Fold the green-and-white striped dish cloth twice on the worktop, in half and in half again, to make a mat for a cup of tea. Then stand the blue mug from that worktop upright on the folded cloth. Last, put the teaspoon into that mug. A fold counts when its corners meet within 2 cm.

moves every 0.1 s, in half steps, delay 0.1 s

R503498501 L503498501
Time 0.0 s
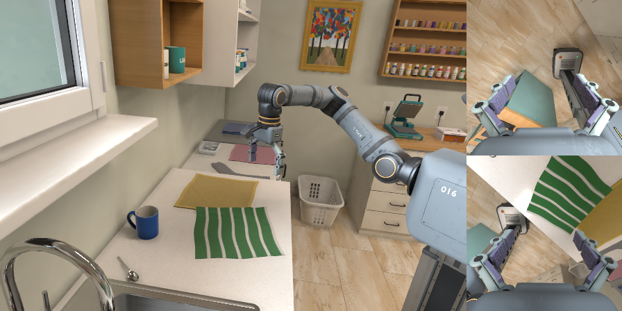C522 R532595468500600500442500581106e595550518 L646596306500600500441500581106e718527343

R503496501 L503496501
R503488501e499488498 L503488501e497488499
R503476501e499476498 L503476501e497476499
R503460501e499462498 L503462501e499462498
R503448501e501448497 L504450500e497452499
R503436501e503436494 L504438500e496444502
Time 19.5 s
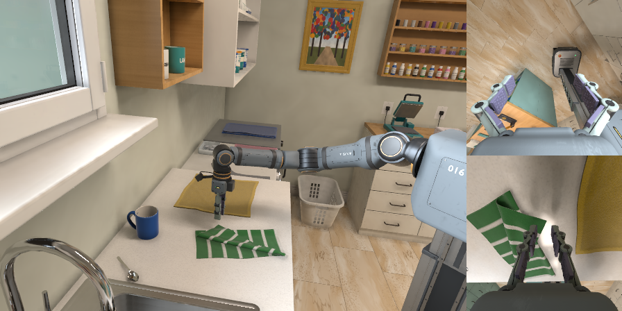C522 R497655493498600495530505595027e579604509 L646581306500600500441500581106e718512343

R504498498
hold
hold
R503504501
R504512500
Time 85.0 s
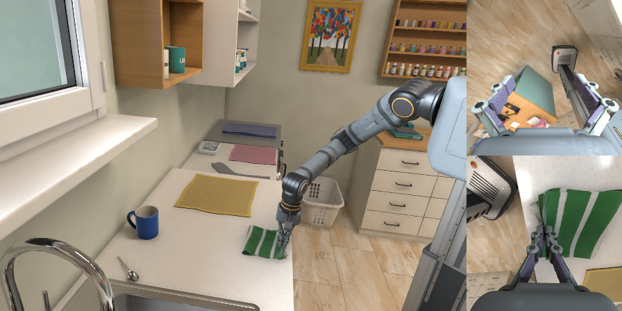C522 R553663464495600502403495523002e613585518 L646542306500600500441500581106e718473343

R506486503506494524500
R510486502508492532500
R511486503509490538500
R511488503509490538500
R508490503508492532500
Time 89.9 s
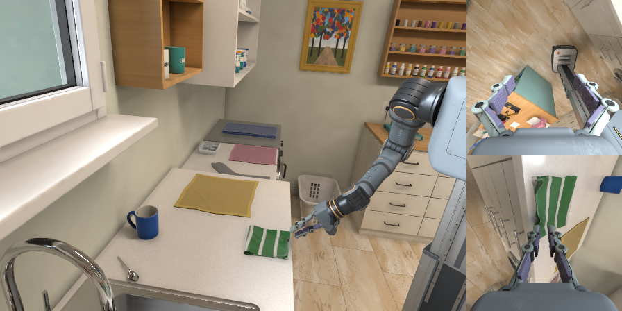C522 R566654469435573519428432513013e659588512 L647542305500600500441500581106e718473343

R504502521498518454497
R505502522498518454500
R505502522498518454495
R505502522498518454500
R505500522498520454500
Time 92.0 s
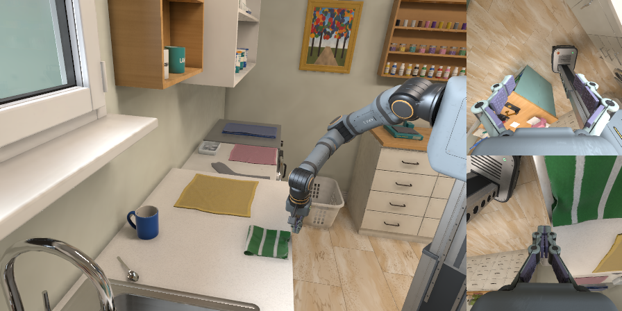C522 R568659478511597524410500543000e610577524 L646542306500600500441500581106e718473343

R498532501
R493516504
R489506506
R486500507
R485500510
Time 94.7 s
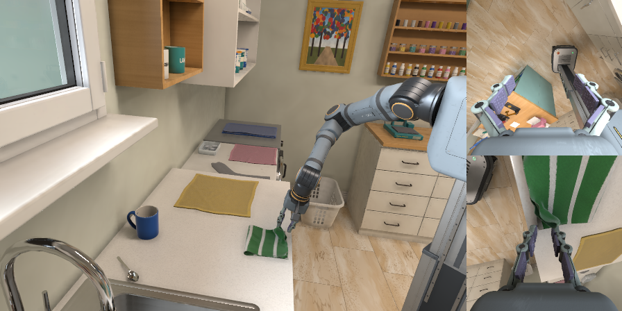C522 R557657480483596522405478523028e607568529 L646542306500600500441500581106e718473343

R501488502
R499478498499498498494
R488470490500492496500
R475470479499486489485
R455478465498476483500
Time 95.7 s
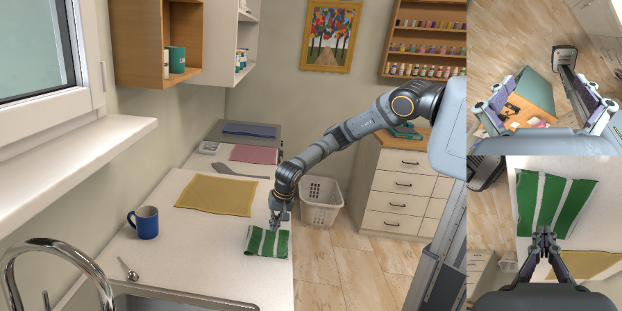C522 R544652470495598518400495500000e606582518 L646542306500600500441500581106e718473343

R479502477
R491500491501492497500
hold
hold
R503498501
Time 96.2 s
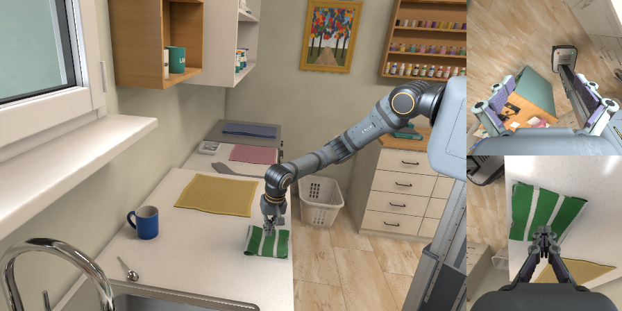C522 R540653465499598518400500491000e604591507 L646542305500600500441500581106e718473343

hold
R502498499498504501510
R504500500498508501507
R508500503498518501514
R511502503497530504500
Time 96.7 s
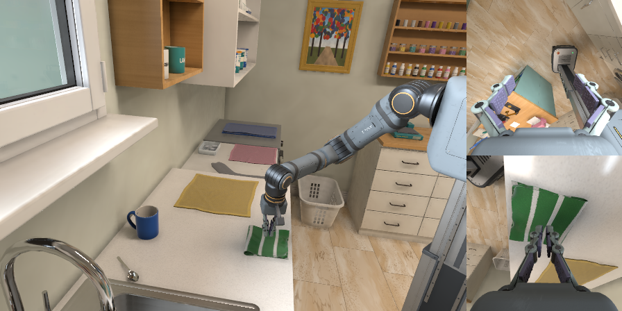C522 R540653465499599517400500493007e604591507 L646542305500600500441500581106e718473343

R513502504497540504521
R515504503497546504500
R515504503497548504516
R515504503497550504500
R517502502496550505518
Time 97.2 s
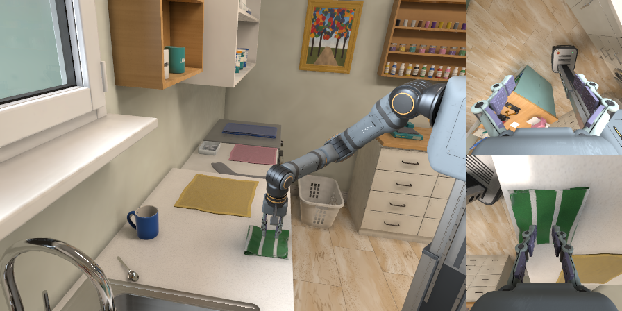C522 R543654466501599516402497521035e605590509 L646542306500600500441500581106e718473343

R518502504496550505500
R518504504496550505518
R516504505497550504500
R515504503497550504517
R515504503497550504500
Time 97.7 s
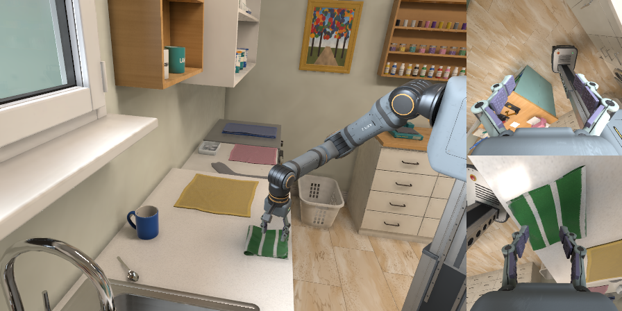C522 R546655466503599512416496553061e605588512 L646542306500600500441500581106e718473343

R515504503497550504517
R517504502497550504500
R517504502496550505518
R517504502496550505500
R516502505496550505517
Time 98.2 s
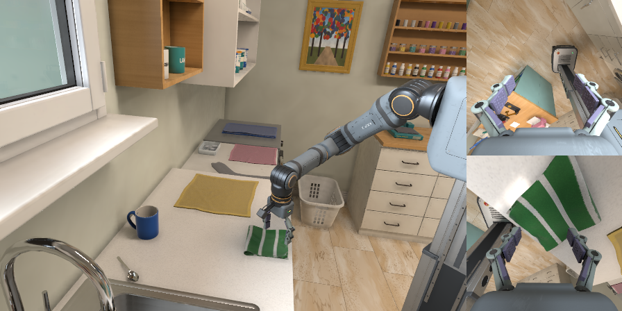C522 R549656467504600509439495579091e606585515 L646542306500600500441500581106e718473343

R516504505497550504500
R515504503497550504508
R515504503497550504500
R517502502496550505500
R517504502496550505500
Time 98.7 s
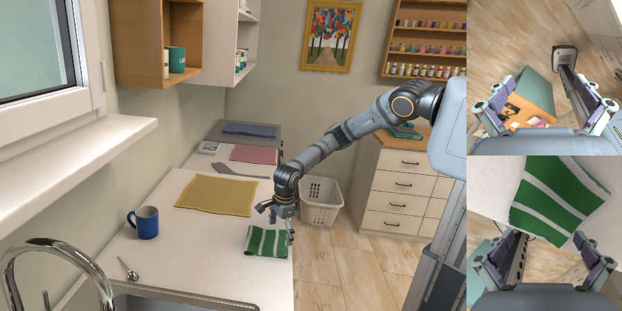C522 R551658467503600506470495595106e606582518 L646542306500600500441500581106e718473343

R515502503496548505500
R515504503497548504500
R515502503497550504500
R515504503497550504500
R515506503497548504500
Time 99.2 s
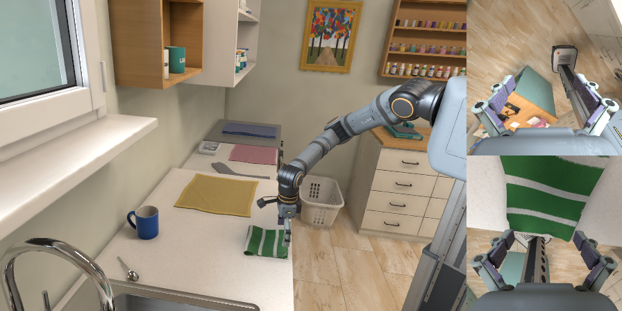C522 R554659468502600503505497600106e607577522 L646542306500600500441500581106e718473343

R515512503497542504500
R513522502497532504500
R510534502
R504540500499504503500
R502540499498494501500
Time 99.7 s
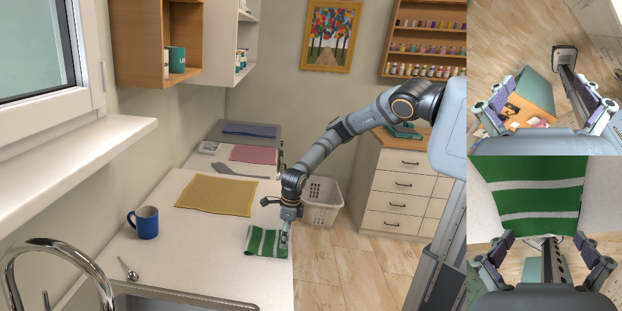C522 R556663468500600501528499596106e609577523 L646542306500600500441500581106e718473343

R502534499500492500500
R503524501500494500500
R502510499
R503496501
R503476501
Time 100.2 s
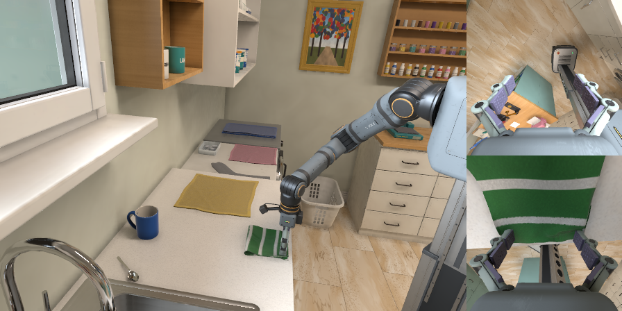C522 R556668468500600501525499597106e613584519 L646542305500600500441500581106e718473343

R501452502
R501438502
R501440502
R504456500
hold
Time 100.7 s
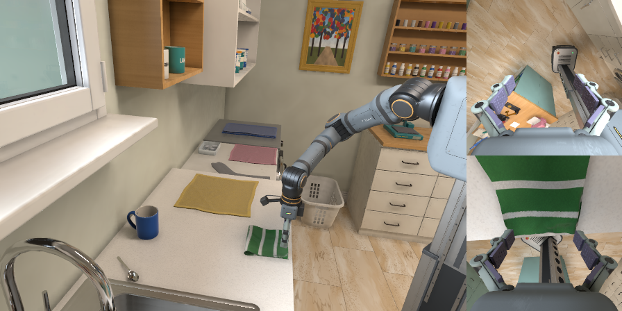C522 R556659468500600501525500597106e608575524 L646542306500600500441500581106e718473343

R504488498
hold
hold
hold
R503504501504498500500
R505512497511498499500
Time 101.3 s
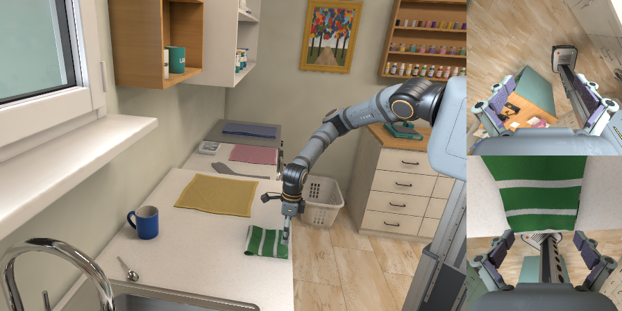C522 R556657468500600501525499597106e605571526 L646542306500600500441500581106e718473343

R510526493519498497500
R514536488523500497500
R518540486519500497500
R516538487512500498500
R511530492
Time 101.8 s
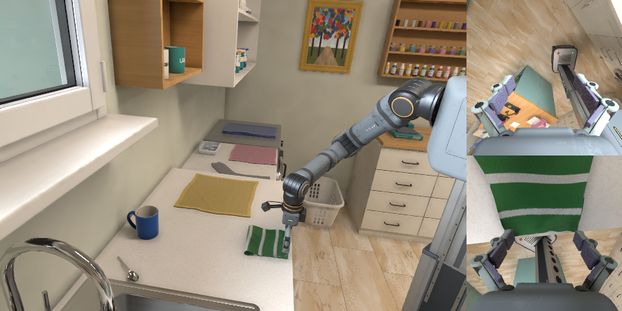C522 R558663466502599512524488596106e614588516 L646542306500600500441500581106e718473343

R507520496
R504506500
R503490501
R503468501
R501448502
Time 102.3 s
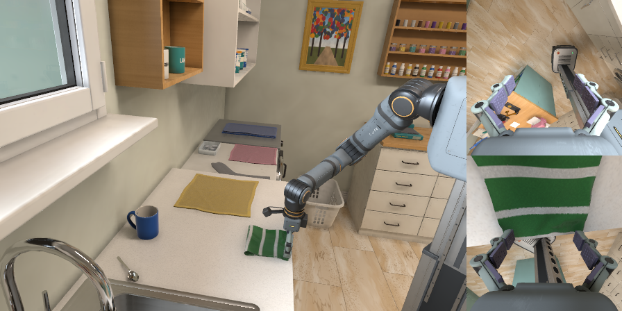C522 R559666465502599513524486596106e617593511 L646542306500600500441500581106e718473343

R501440502
R501446502
R503466501
R503482501
hold
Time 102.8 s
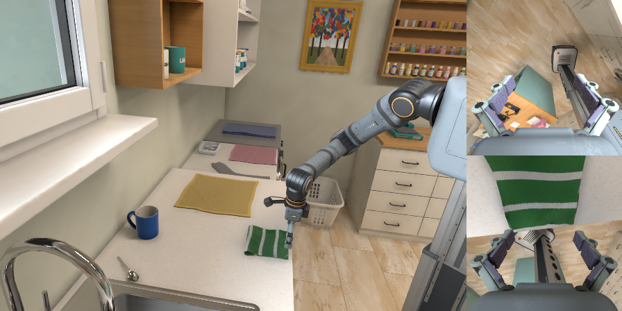C522 R559657465502599514524486596106e612586517 L646542306500600500441500581106e718473343

hold
hold
R488488502500500504500
R471476504500498509500
R442456506500496518500
R416438508501494524500
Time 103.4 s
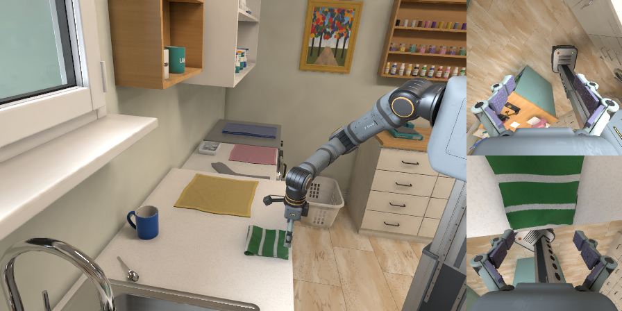C522 R557655465501599514524487596106e611585518 L646542305500600500441500581106e718473343

R397424511502494530500
R387416512502492533500
R382412512501492536500
R381412510501492536500
R381410510502492538500
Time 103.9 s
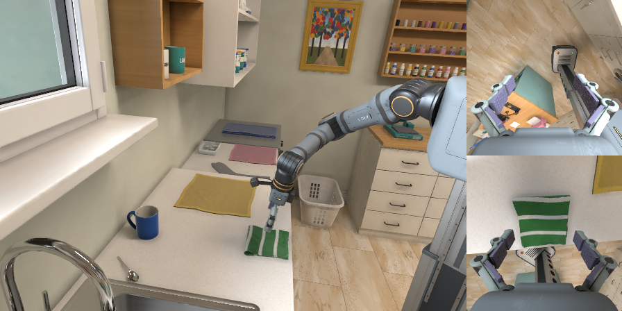C522 R538641467481597514522490597106e599572522 L646542306500600500441500581106e718473343

R382410512502492538500
R384410511502492538500
R382410512501492536500
R381410510501492536500
R381410510501492536500
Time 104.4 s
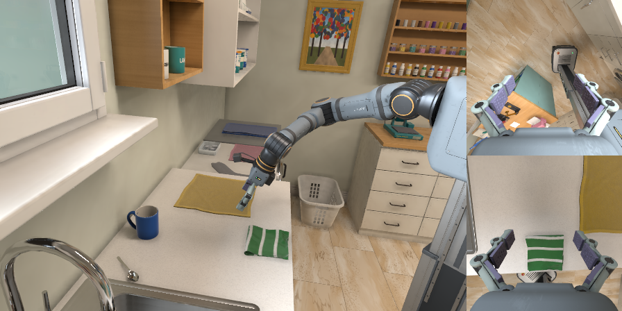C522 R513624469457589513518494598106e591560523 L646542306500600500441500581106e718473343

R384410511502492538500
R384410511502492538500
R384410511502492538500
R384410511502492538500
R384410511502492538500
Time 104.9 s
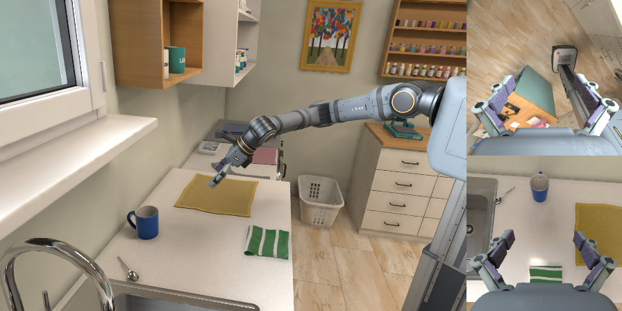C522 R489606471437577511514498599106e587563519 L646542306500600500441500581106e718473343

R384410511502492538500
R383410509502492538500
R385410508502492538500
R387412508502492538500
R395416507503494537500
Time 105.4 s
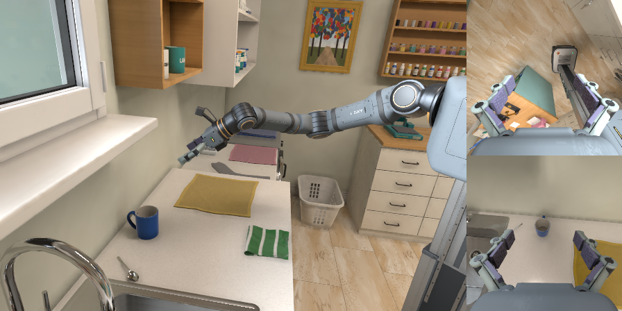C522 R465588474420559507509500600106e581570508 L646542306500600500441500581106e718473343

R414432504502494530500
R438450503501496524500
R466470500
hold
hold
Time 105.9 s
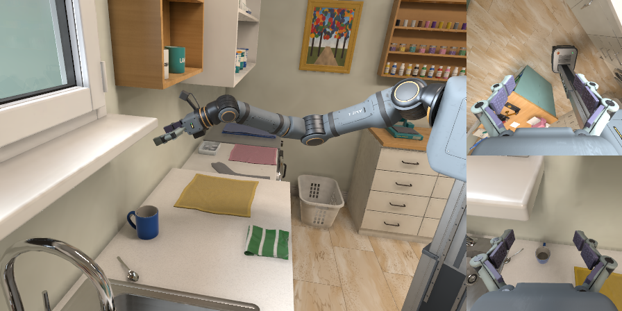C522 R448575475410543504505500600106e575571497 L646542306500600500441500581106e718473343

hold
hold
hold
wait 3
R506496499
hold
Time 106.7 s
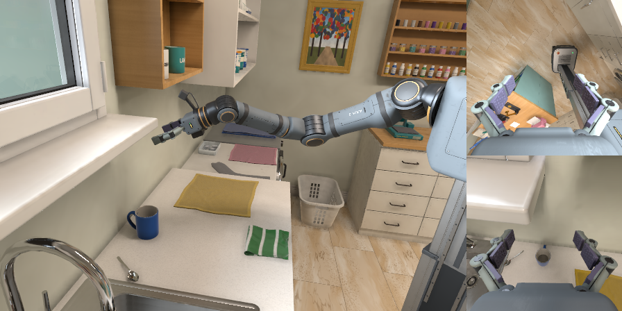C522 R447575475409542504505500600106e575571496 L646542306500600500441500581106e718473343

hold
hold
hold
R503500501 L504500500
R503506501e498508496 L504506500e495506498
R504514500e498518496 L504516500e495516498
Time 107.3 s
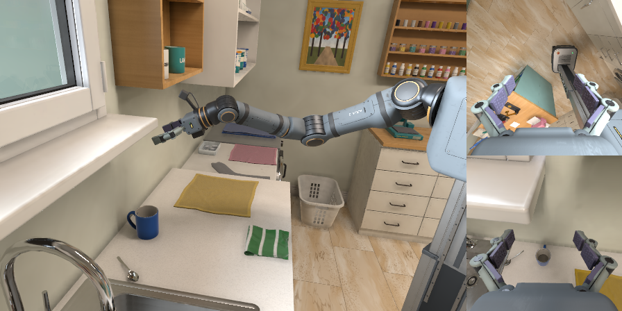C522 R448575475409542504505500600106e575571496 L646542306500600500441500581106e718473343

R504526500e498530496 L503528501e496528500
R504536500e498542496 L503540501e496538500
R503548501e498550496 L503550501e495548498
R503558501e500556496 L504560500e495554496
R503564501e500560496 L504566500e498558492
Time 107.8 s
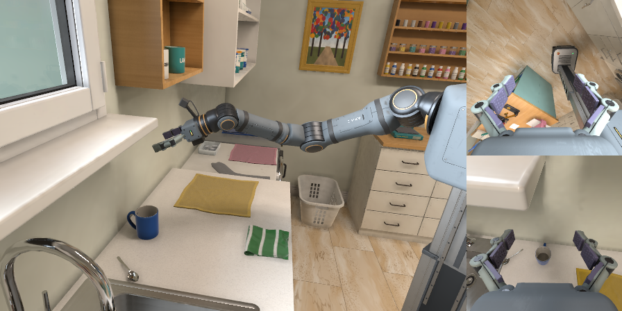C522 R448582475409542504505500600106e575577496 L646549306500600500441500581106e718479343

R504560500e500560496 L504562500e497558495
R504558500e500560496 L504560500e496558497
R504556500e498560496 L504556500e496556500
R504556500e498558496 L504556500e496556500
R503552501e497556495 L504554500e496554500
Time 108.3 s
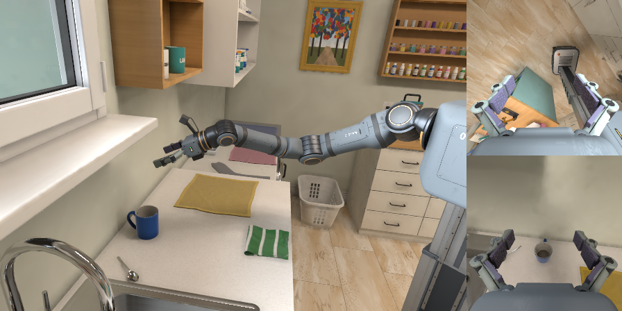C522 R448595475409542504505500600106e575589496 L646562306500600500441500581106e719491342

R503552501e498556496 L503554501e495554498
R503550501e497556495 L503554501e494554501
R504554500e498558496 L503556501e496556500
R504552500e498558496 L504554500e496556500
R504554500e498558496 L504556500e495556498
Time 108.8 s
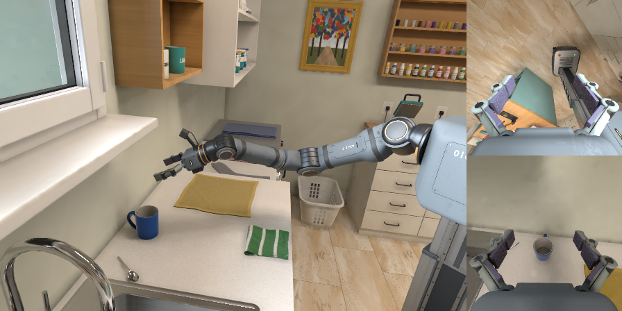C522 R448606475409542504505500600106e575600496 L646573306500600500441500581106e719502342

R503552501e498556496 L504554498e496554500
R503552501e498556496 L504554498e496554500
R503552501e497556495 L504554498e496554500
R504552500e498556496 L503552501e496554500
R504552500e498556496 L503554501e496554500
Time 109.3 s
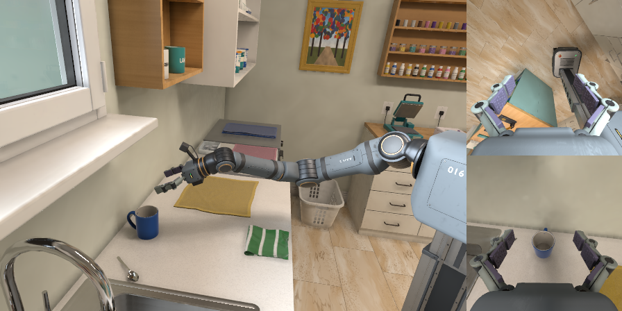C522 R448617475409542504505500600106e575611496 L646585306500600500441500581106e719513342

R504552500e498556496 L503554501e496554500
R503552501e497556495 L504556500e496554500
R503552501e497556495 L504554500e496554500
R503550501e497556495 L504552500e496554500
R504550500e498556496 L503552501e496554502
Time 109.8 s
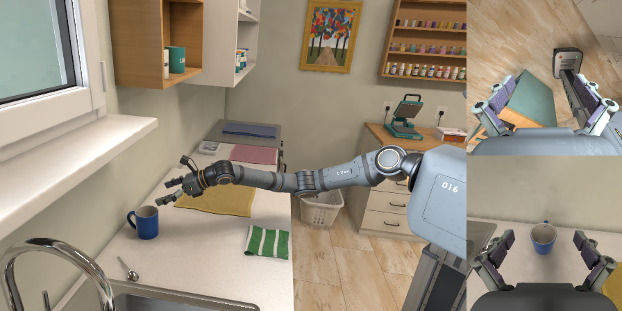C522 R448629475409542504505500600106e575622496 L646596306500600500441500581106e718524342

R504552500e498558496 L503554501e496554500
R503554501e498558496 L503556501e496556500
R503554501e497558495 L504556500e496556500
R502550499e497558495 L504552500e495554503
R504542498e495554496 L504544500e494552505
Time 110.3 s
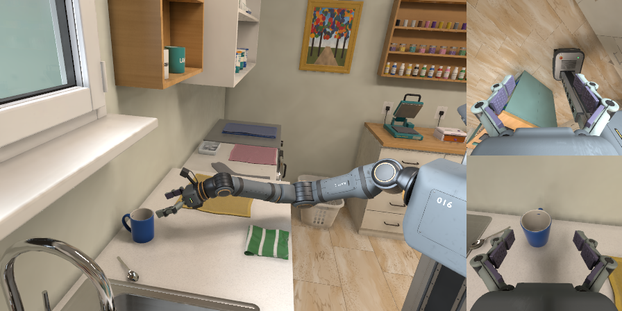C522 R448640475409542504505500600106e575634496 L646607306500600500441500581106e718535342

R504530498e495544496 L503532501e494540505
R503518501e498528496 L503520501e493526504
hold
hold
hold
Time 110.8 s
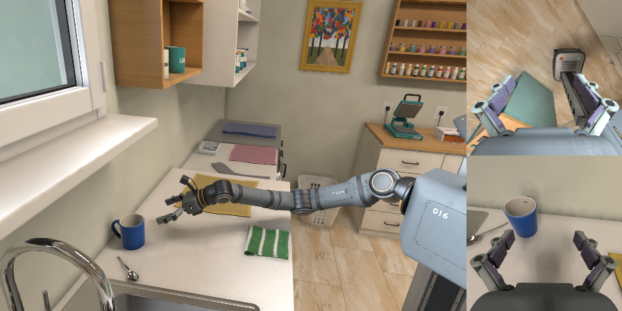C522 R448645475409542504505500600106e575641496 L646612306500600500441500581106e718543343

R494490492501498502500
R477480483501498506500
R453460466501494511500
R431446450499494516500
R417434440500492518500
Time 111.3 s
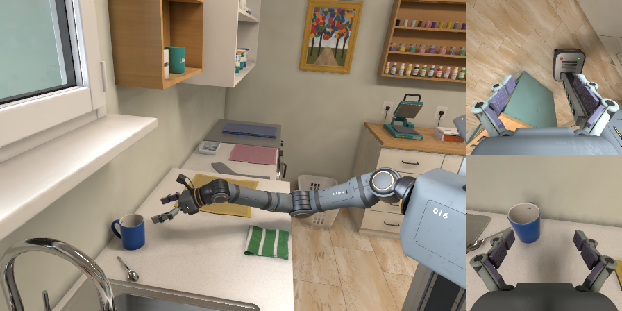C522 R443642472408539503503500600106e573641492 L646612306500600500441500581106e718543343

R413430437501492520500
R428438445500492518500
R448452457500494513500 L504500500
R473470474500496509500
hold
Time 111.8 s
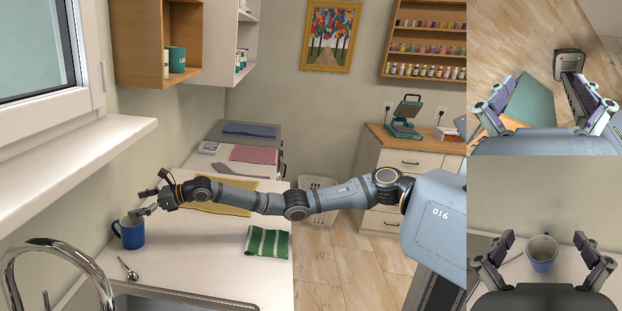C522 R428631462404529498498500600106e563630473 L646612306500600500441500581106e718543343

hold
hold
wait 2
R504508500e499508498 L503508501e495508498
R504524500e499524498 L503524501e496524500
R504544500e499542498 L503546501e495542498
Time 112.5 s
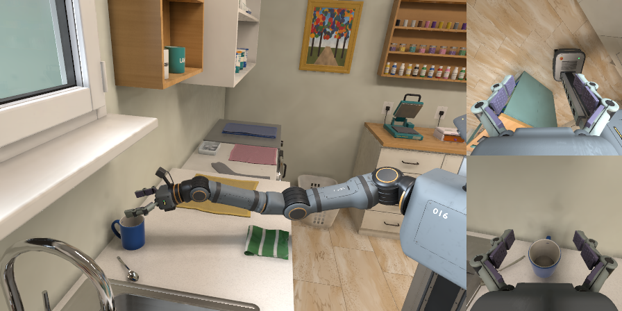C522 R427630460404528497497500600106e562628470 L646613306500600500441500581106e718543343

R503560501e501554497 L502562499e497556495
R503564501e499558498 L502566499e497560495
R503562501e499558498 L503564501e495560496
R504556500e499556498 L504560500e496558497
R504548500e498552496 L504550500e495554503
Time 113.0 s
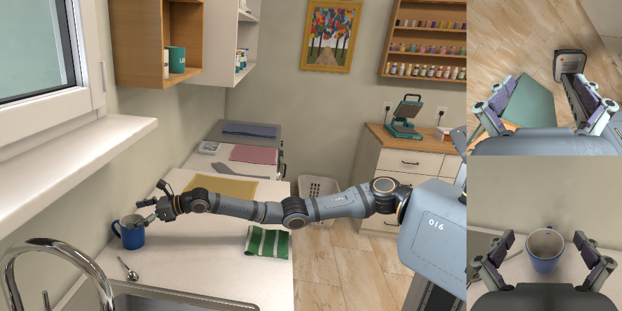C522 R427641460404528497497500600106e562638470 L646624306500600500441500581106e718554342

R504534500e498542496 L504536500e494544505
R503516501
hold
L503500501
hold
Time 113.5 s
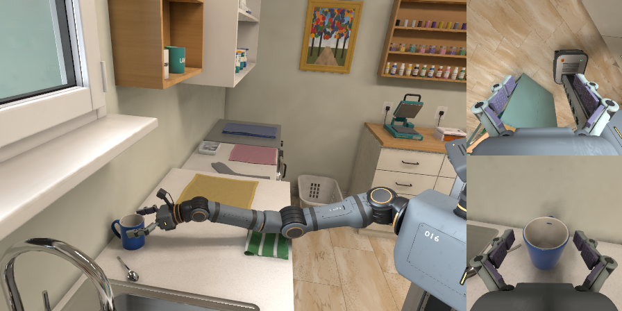C522 R427648460404528497497500600106e562646470 L646631306500600500441500581106e718562343

hold
hold
R503502501
R501504502
R498510501
R496514502
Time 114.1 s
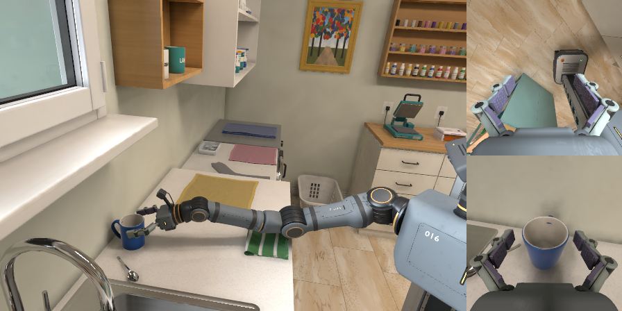C522 R426649461404528497497500600106e562646470 L646631306500600500441500581106e718562343

R494516501
R496512502
R498506501
hold
hold
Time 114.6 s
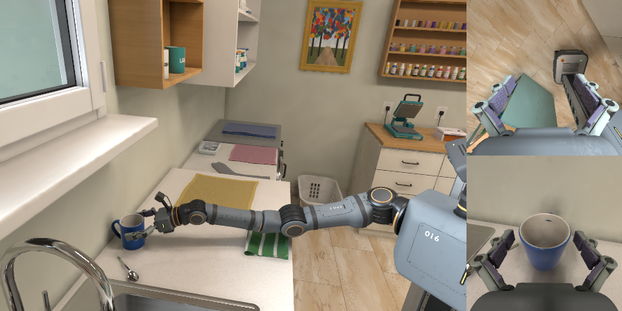C522 R425652461404528497497500600106e561643469 L646631306500600500441500581106e718562343

R504496500500500500460
R504496500500500500460
R504496500500500500460
R504498500500500500460
R504498500500500500460
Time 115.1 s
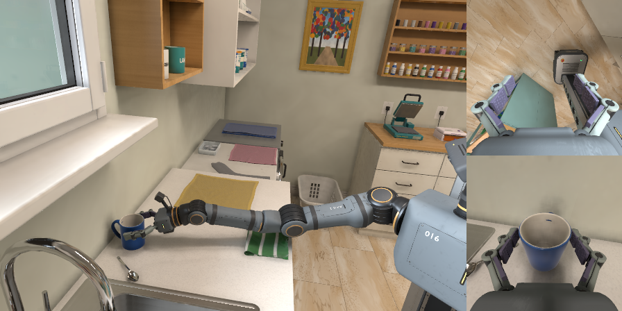C522 R425652461404528497497500600086e561643469 L646631306500600500441500581106e718562343

R504498500500500500460
R504498500500500500490
R504498500500500500490
R504498500500500500490
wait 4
R503494501 L503496501
R503488501e499488498 L503490501e496490500
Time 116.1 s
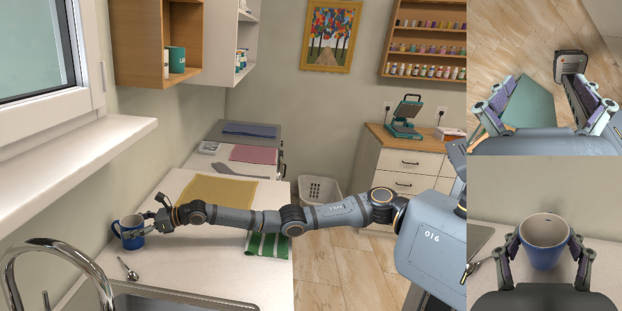C522 R425652461404528497497500600078e561643469 L646631306500600500441500581106e718562343

R503476501e499476498 L503478501e496478500
R504462500e499464498 L503466501e495464498
R504444500e499450498 L504452500e495452498
R507432501e499444498 L506442499e494444501
R507426501e499438498 L504434500e493440504
